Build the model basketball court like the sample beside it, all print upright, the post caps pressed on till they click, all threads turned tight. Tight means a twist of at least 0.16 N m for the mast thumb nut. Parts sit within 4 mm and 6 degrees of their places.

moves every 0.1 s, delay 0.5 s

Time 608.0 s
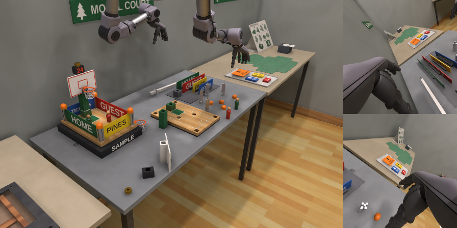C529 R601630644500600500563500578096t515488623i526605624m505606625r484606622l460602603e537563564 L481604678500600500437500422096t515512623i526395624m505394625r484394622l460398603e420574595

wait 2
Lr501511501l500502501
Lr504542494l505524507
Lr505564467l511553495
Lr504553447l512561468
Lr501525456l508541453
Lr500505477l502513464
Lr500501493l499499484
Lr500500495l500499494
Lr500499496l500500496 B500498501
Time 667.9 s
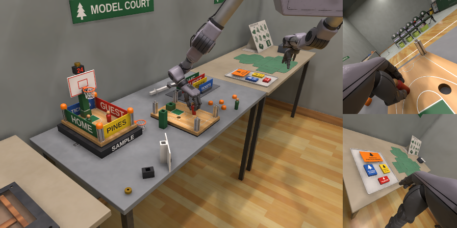C529 R696643682500600500515500599096t515488623i526605624m505606625r484606622l460602603e681576581 L530673575516597484424523561017t515470624i522439626m505438625r488458556l472461551e536575554

L503504498506500508500
L503506497507500508500
L504507497508500508500
L503507497506500507500
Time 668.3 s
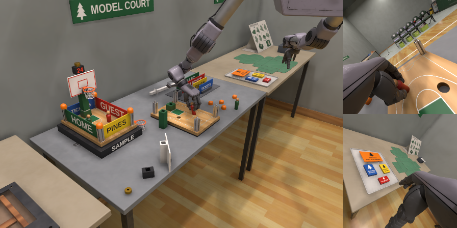C529 R696643682500600500515500599096t515488623i526605624m505606625r484606622l460602603e681576581 L530673576515598484424522561017t515470624i522439626m505438625r488458556l472461551e536575554

L502506498504500505500
hold
hold
hold
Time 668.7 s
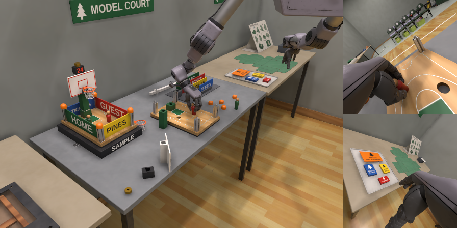C529 R696643682500600500515500599096t515488623i526605624m505606625r484606622l460602603e681576581 L530675575506599491423510563016t515470624i522439626m505438625r488458556l472461551e534573546

Lt501489497i499507498m500507497r500499499l500499500
L501500500t500496499i500502499m500503499r500499500
Lt500501500i500499500m500499500r500501500l500501500
Lr500501501l500501500
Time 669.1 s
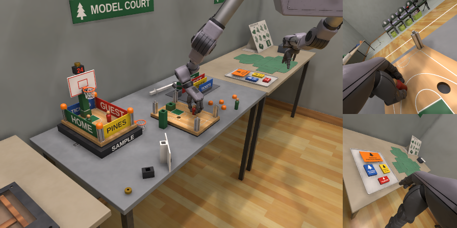C529 R696643682500600500515500599096t515488623i526605624m505606625r484606622l460602603e681576581 L531677574499600497423501563016t515470624i522439626m505438625r488458556l472461551e535573540

Li500499500m500499500
Lt500501500i500499500m500499500
L500500500t500503500i500497500m500497500
L500499500t500507500i501491500m500493500r500501502l500501502
L500492500t500508500i501490500m500492500r500501505l500501505
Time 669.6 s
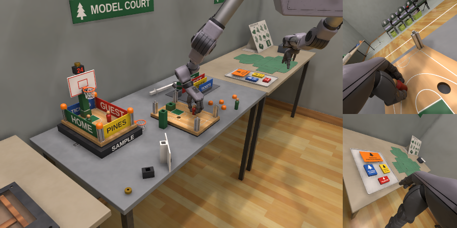C529 R696643682500600500515500599096t515488623i526605624m505606625r484606622l460602603e681576581 L531677574499600498422501563019t515472624i522438626m505437625r488458556l472461551e535573540

L499481500t500505500i501493500r500502506
L499466501500499500500t500501501r500501506l500501505
L505457502501498500500r500500504l500500504
L523466508500493500500t501500500i500499500m500499500r500500503l500500503
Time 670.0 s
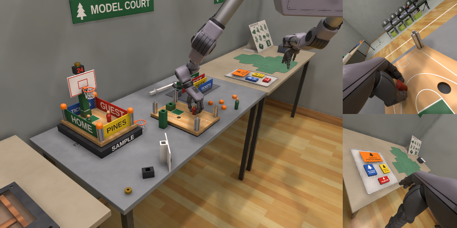C529 R696643682500600500515500599096t515488623i526605624m505606625r484606622l460602603e681576581 L531677574499600498422501563023t515473624i522436626m505434625r488458557l473461551e535573540

L541483515500487499500t500501500l500500502
L553495520500483499500
L554499521501482499500
L554500521501482499500
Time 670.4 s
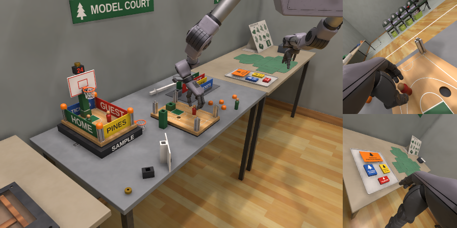C529 R696643682500600500515500599096t515488623i526605624m505606625r484606622l460602603e681576581 L532666574498600498422500562037t515479624i523427626m505427625r489460564l473462557e528567536

L552500521501483500500
L552501521501483500500
L554501521501483500500
L554500520501483499500
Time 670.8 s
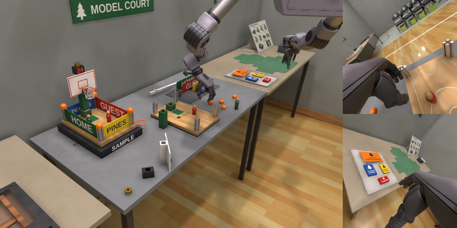C529 R696643682500600500515500599096t515488623i526605624m505606625r484606622l460602603e681576581 L549659581499600498411500546038t515480625i523427626m505427626r489460566l473463559e526563532

L553500520501483499500
L550502520500483500500
L547505519500484500500
L530510512501491500500
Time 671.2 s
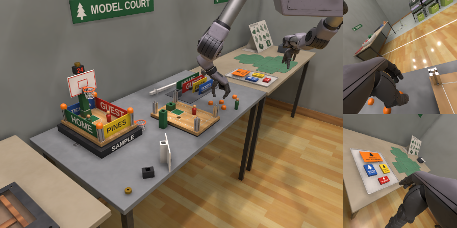C529 R696643682500600500515500599096t515488623i526605624m505606625r484606622l460602603e681576581 L571660590499600499403499522039t515480625i523427626m505426626r489460566l473463559e540574529

L512515504501496500500
L501511500
hold
hold
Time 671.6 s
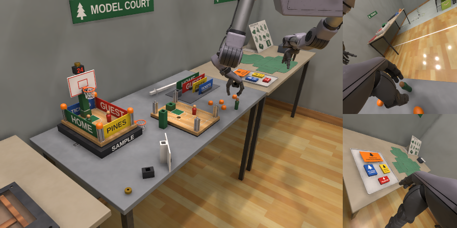C529 R696643682500600500515500599096t515488623i526605624m505606625r484606622l460602603e681576581 L593660599500600499400500497039t515480625i523427626m505426626r489460566l473463559e562583528

hold
hold
hold
L500509500
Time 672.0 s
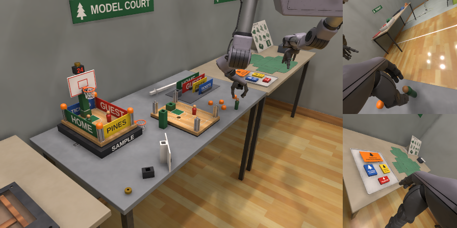C529 R696643682500600500515500599096t515488623i526605624m505606625r484606622l460602603e681576581 L598665601500600500400500491039t515480625i523427626m505426626r489460566l473463559e572585529

L499517500
L500522500
L500524500t500497500i500503500m500502500
L500523500t500498500i500502500
L500518500t501494499i500504499m500503499
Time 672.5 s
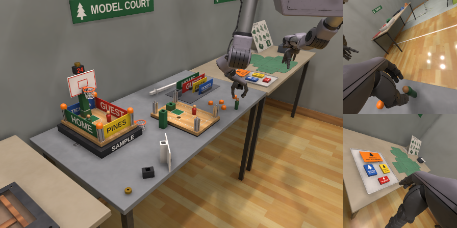C529 R696643682500600500515500599096t515488623i526605624m505606625r484606622l460602603e681576581 L598665602500600500400500491039t515480625i523427626m505426626r489460566l473463559e572585529

L499510500t500498500i500502500m500502500
L500503500t500498500i500502500m500501500
Lt500493498i500504499m500503499r500500499l500500499
L500500499t500499500i500502500m500501500r500500501l500500501
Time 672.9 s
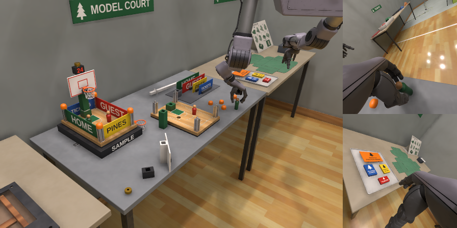C529 R696643682500600500515500599096t515488623i526605624m505606625r484606622l460602603e681576581 L598675601500600500400500491036t515479625i523428626m505427626r489460566l473463559e574587533

Lt500497500i500504500m500504500l500500501
Lt500499501m500504501r500500501l500500501
Lt500497500i500505500m500505500
Lt500496500i500505500m500505500
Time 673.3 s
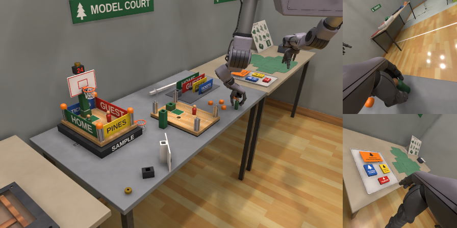C529 R696643682500600500515500599096t515488623i526605624m505606625r484606622l460602603e681576581 L598678602500600500400500491031t515476624i522431625m505429625r489460566l473463559e574587535

Lt500496500i500505500m500505500
Lt500501500i500500499m500505500
Lt500496499i500502499m500501499r500500499l500500499
Lt501489497i500505499m500503498r500500497l500500498
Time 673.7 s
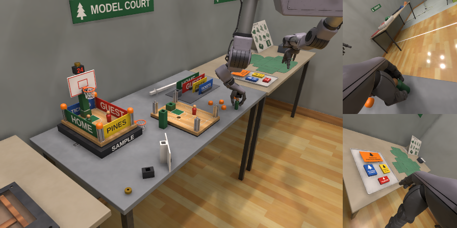C529 R696643682500600500515500599096t515488623i526605624m505606625r484606622l460602603e681576581 L598679601500600500400500491023t515472624i522435625m505434625r489460567l473463560e574587535

Lt501483495i499507498m500505497l500500497
L500499500t501488497m500505498r500500497
L500492500t501488497i499507498m500506498r500500497l500500497
L500482500r500500497
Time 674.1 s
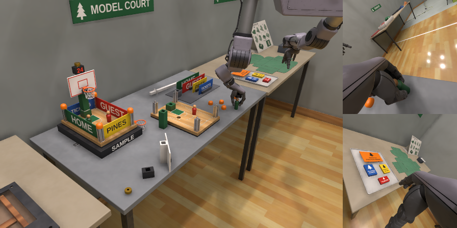C529 R696643682500600500515500599096t515488623i526605624m505606625r484606622l460602603e681576581 L598678601500600500400500491020t515472625i522437625m505438626r489460566l473463560e574587535

L497468500r500500497l500500498
L493456497t502487497i499508498r500500497l500500498
L482453493501500500500t502486496m500507497l500500498
L472458488502499500500t502484495i499509497m500508497r500499497l500499498
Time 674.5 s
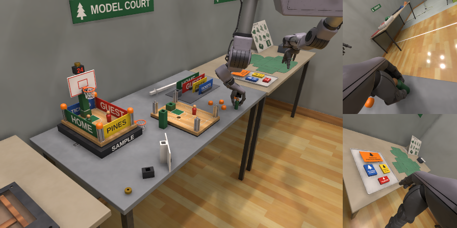C529 R696643682500600500515500599096t515488623i526605624m505606625r484606622l460602603e681576581 L598678601500600500400500491017t515470624i522438625m505437625r489460563l473463557e574587535

L460469483503499500500t502483495l500499498
L453482480503500500500l500499498
L449491478503500500500i499509497r500499499
L448497478504500500500l500499499
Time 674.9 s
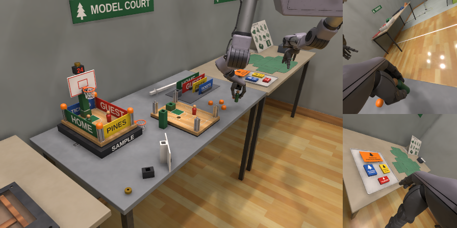C529 R696643682500600500515500599096t515488623i526605624m505606625r484606622l460602603e681576581 L596663601500600500400500491017t515470624i522438625m505437625r489460559l473463554e571585529

L448500478504500500500
L447501478504500500500r500499499l500499499
L447500478504500500500
L449500478503500500500
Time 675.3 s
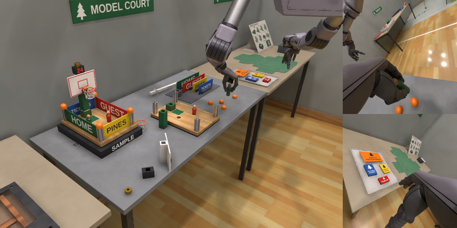C529 R696643682500600500515500599096t515488623i526605624m505606625r484606622l460602603e681576581 L579652593499600505400499491017t515470624i522438625m505438625r488459557l473461552e548574520

L449500478503500500500
L449500478503499501500
L449500478503499501500
L450501479503500500500
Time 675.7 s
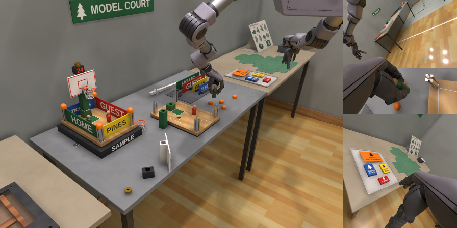C529 R696643682500600500515500599096t515488623i526605624m505606625r484606622l460602603e681576581 L557652584499599510400500491017t515470624i522438625m505438625r488458556l472460551e521552521

L451506480504500500500
L453513481504500500500
L464526484503500500500
L475538489502500500500
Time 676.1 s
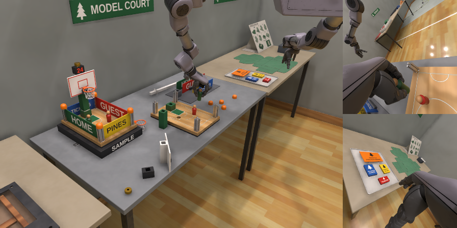C529 R696643682500600500515500599096t515488623i526605624m505606625r484606622l460602603e681576581 L536652574498599515401499490017t515470624i522438625m505438625r488457556l472460551e505532533

L489537494
L498527498
L500514500
hold
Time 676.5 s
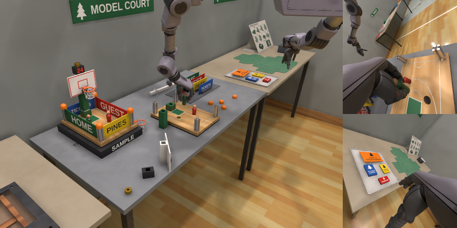C529 R696643682500600500515500599096t515488623i526605624m505606625r484606622l460602603e681576581 L515656566497598521400499490017t515470624i522438625m505438625r488457556l472460551e504530536

hold
hold
hold
L498504500499500499500
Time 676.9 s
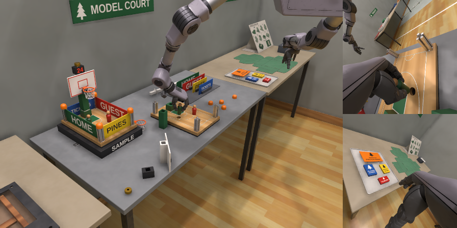C529 R696643682500600500515500599096t515488623i526605624m505606625r484606622l460602603e681576581 L511669564498598522401500490017t515470624i522438625m505438625r488457556l472460551e514548531

L497508499497500498500
L498509500
L500507500
L500504499
hold
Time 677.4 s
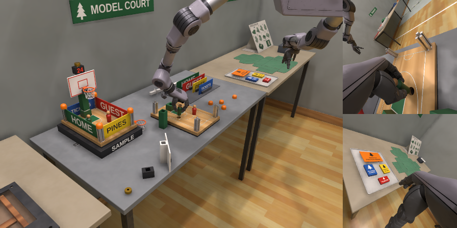C529 R696643682500600500515500599096t515488623i526605624m505606625r484606622l460602603e681576581 L511669563497598522401499490017t515470624i522438625m505438625r488457556l472460551e515549531

L500501498
L500501497
L500501496
L500500496
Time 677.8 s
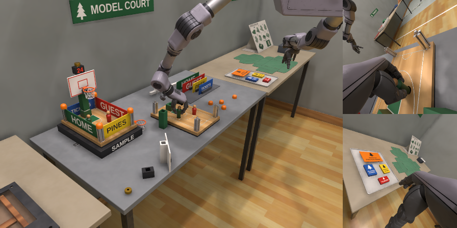C529 R696643682500600500515500599096t515488623i526605624m505606625r484606622l460602603e681576581 L510672563499598519401501490017t515470624i522438625m505438625r488457556l472460551e517554533

L500501498498500500500
L500502500496500500500
L500503503493500499500
L499504505490500499500
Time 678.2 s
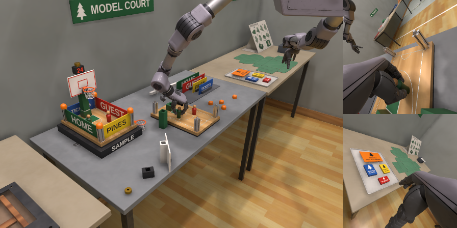C529 R696643682500600500515500599096t515488623i526605624m505606625r484606622l460602603e681576581 L510673562499598519401501490017t515470624i522438625m505438625r488457556l472460551e518555533

L499505507489500499500
L500506506489500499500
L500507505492500500500
L500506503495500500500
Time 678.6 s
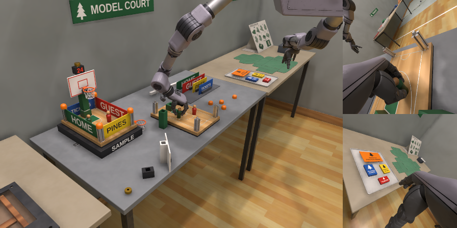C529 R696643682500600500515500599096t515488623i526605624m505606625r484606622l460602603e681576581 L510673562499599517401501490017t515470624i522438625m505438625r488457556l472460551e518555533

L500504502497500500500
hold
hold
L500501500t501488497i499507498m500505498
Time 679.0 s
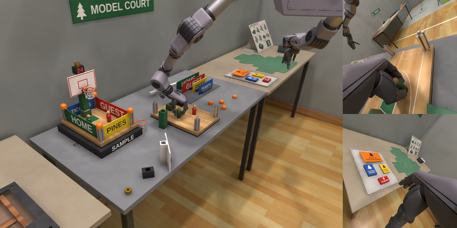C529 R696643682500600500515500599096t515488623i526605624m505606625r484606622l460602603e681576581 L510675564501600502401501490017t515470624i522438625m505438625r488457556l472460551e521560539

L500500500t500496499i500503499m500502499
Lt500501500i500499500m500499500
hold
Lt500501500i500499500m500499500
